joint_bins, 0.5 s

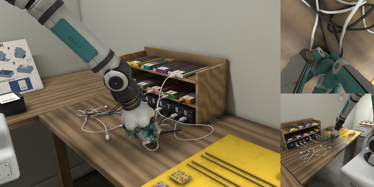R joints 18 16 125 21 21 57, 546 -126 17, 35 2 -94, -7 -100 -5, 4, tips 0 -7 143, -21 7 90, 9 2 145, 13 1 114, 9 -9 115. Torso joints 549. Base. Camera 165 -794 459, 45 83 -34, 86 -50 -7

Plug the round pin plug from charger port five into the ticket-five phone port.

126 112 124 113 146 146 9 128 128 128 128 128 128 128 128 128 128 128 128 128 128 128 128 128 128 128
